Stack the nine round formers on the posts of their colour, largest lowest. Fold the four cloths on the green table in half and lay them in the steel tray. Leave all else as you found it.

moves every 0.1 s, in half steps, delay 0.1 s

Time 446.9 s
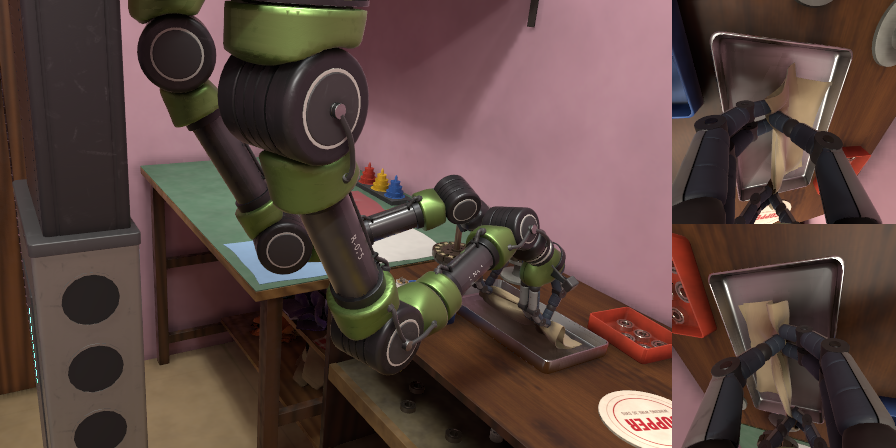C521 R614651528522597512416525452000t500493644i512503646m488504646e528620452 L596651563522597513584475548000t500493641i512480645m488483646e488620527

R475520486497500506500 L477520487496500504500
R481516488 L480516490497500506500
R487510491497500503500 L485512492
hold
hold
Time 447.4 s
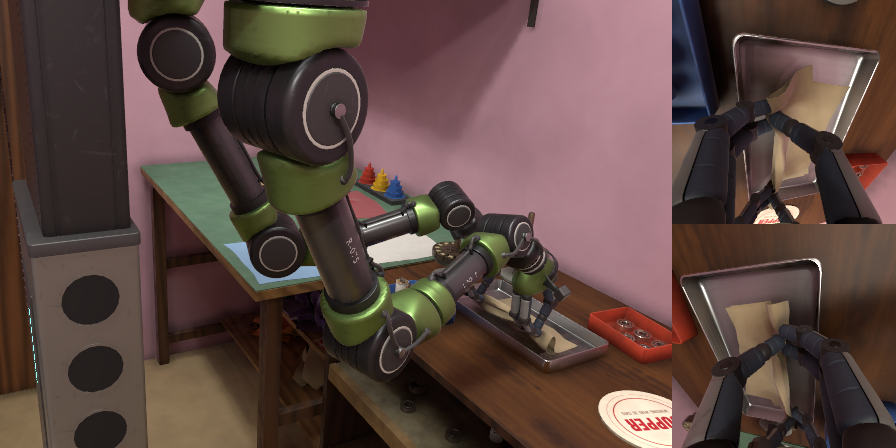C521 R610655525518598511415521452000t500493644i512503646m488504646e526622450 L592655561519598511585479548000t500493641i512480645m488483645e485621527

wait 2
Rt500518491i500486493
Rt500510495i500494496m500493496 Lt500499498i500506499m500509497
Rt500495500i500509500m500508500 Lt500518504i500500501m500501500
Rt500484502i500519501m500519501 Lt500530505i500496502m500494501
Rt500481502i500521501m500520500 Lt500531504m500492501
Rt500486501i500515501m500515500 Lt500519502
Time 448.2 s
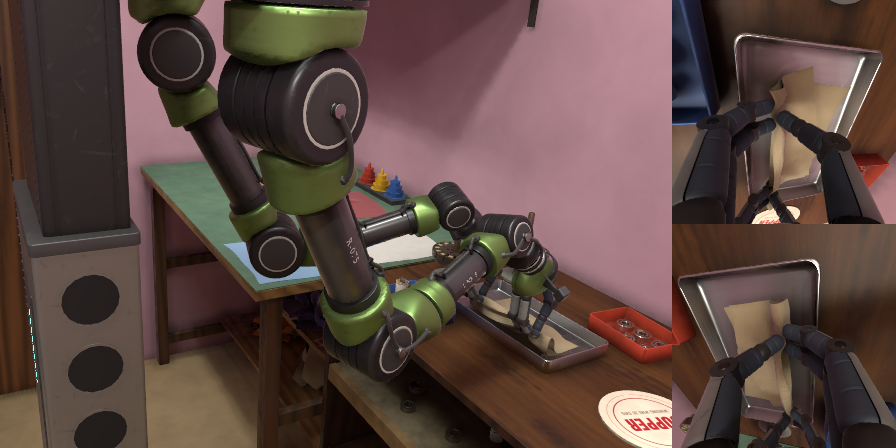C521 R610655525518598510415521452005t500488644i512510646m488510646e526622450 L592656561518598511585479548008t500507644i512480646m488483645e484622526

R497500500t500494500i500507500m500506500 Li500498500
Rt500499500 Lt500502500
hold
R499498499
L497498497
R499492499 L497492497
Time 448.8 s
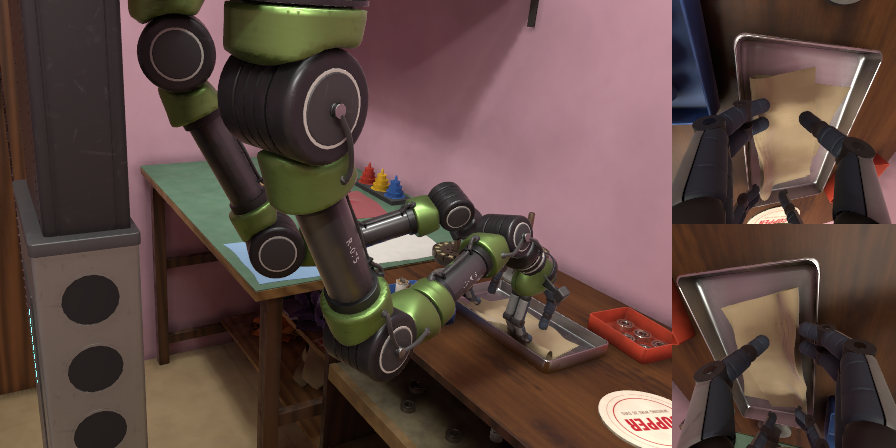C521 R610656525518598510415521452032t500475645i512524646m488524647e526622450 L592656561518598511585479548033t500526645i512476646m488476646e484622526

R499484499i500499500 L497486497
R499472499 L499476499
R499462499 L499466501
R500454497 L500458503
R503450497 L502454504
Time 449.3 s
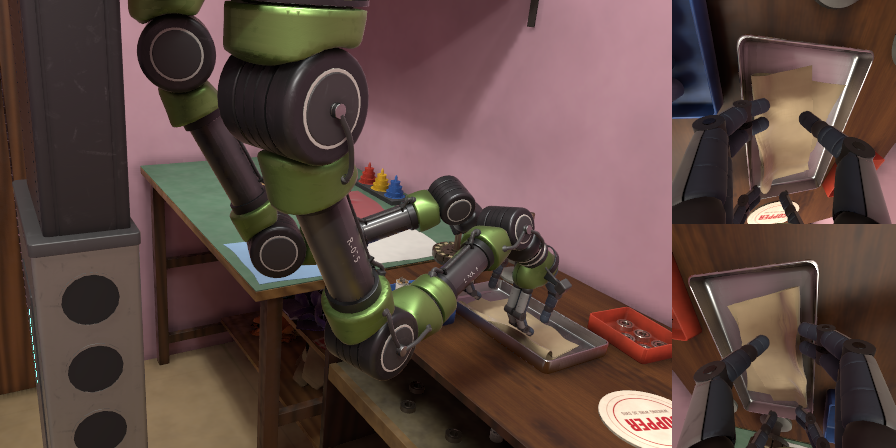C521 R610651525518598510415521452032t500475645i512524646m488524647e526622450 L592651561519598511585479548033t500526645i512476646m488476646e485621527

R504448496 L502454504
R504448496 L503452505
R504448493 L505454507
R504450493 L505456507
R504456493 L505460507
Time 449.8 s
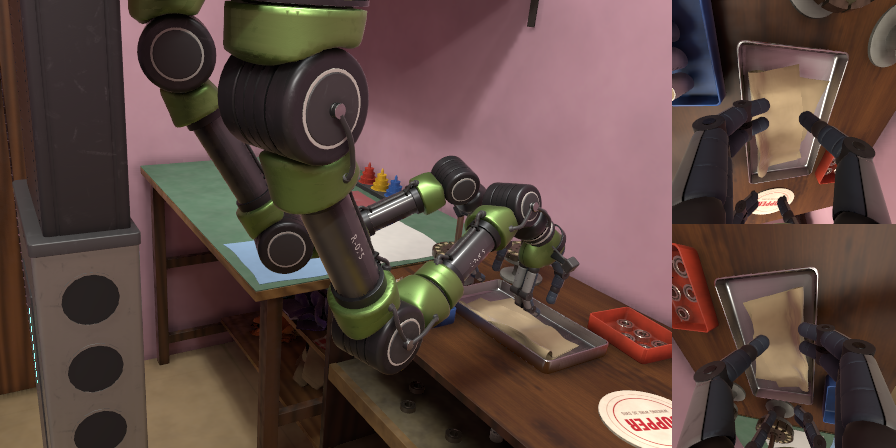C521 R611641524518598510415521452032t500475645i512524646m488524647e529620452 L593643562519598511585479548033t500526645i512476646m488476646e488620528

R503464494 L503468505499500501500
R501472496 L503476505
R500482497 L503482503
hold
R499494499
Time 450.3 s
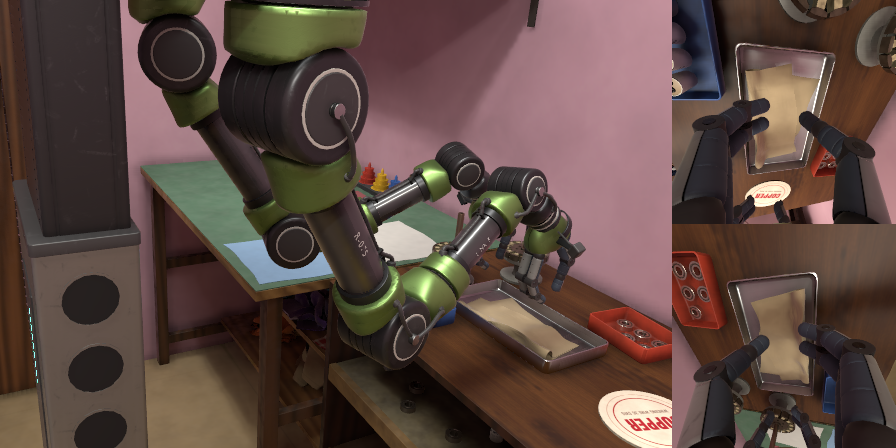C521 R611634523518598510415521452032t500475646i512524646m488524647e531619453 L594636564518598510585480549033t500526645i512476646m488476646e491617529

hold
hold
hold
Lt500512500i500508500m500508500
Lt500522502i500507501m500514496
Lt500521502i500508501m500514496
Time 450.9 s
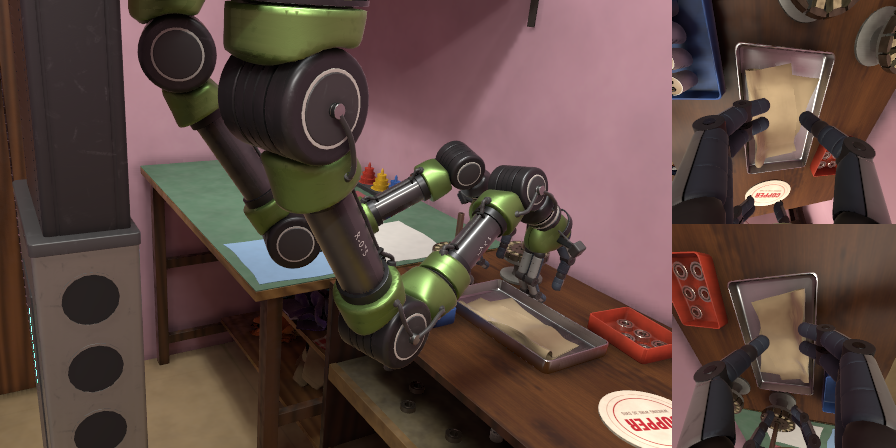C521 R611634523518598510415521452032t500475645i512524646m488524647e531619453 L594636563518598510585480549034t500528645i512477647m488477646e492617529

Lt500517501i500508500m500514495
Lt500513500m500513493
Lt500512500m500513493
Lt500510500m500513492
Lt500509500m500512492
